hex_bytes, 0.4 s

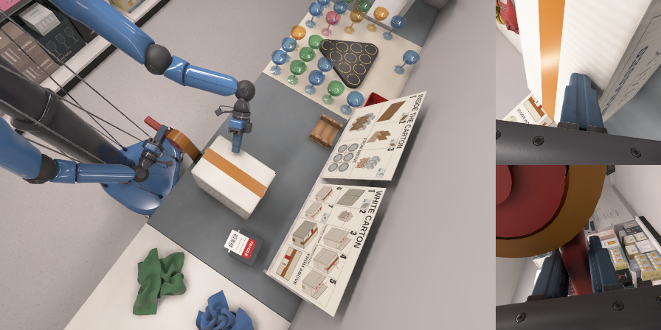R -302 975 488, 37 -2 93, -9 99 6, 26. L 17 856 353, -12 66 -74, 40 71 58, 0. Base. Camera 1105, 7 94 32, 100 -7 0

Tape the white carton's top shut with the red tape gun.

78C56E82183480390DFFF800800800800800800FFF800800800
